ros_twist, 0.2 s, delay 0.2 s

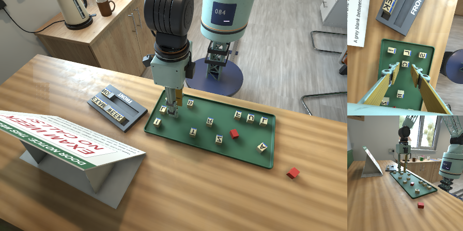R 811 -43 63, 0 0 -100, -100 -2 0, 44. Camera 1179 107 592, -51 -23 -83, -33 94 -5

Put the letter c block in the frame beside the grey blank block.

twist: {linear: {x: 0.000, y: 0.000, z: -0.045}, angular: {x: 0.00, y: 0.00, z: 0.00}}
gripper: {position: 0.044}
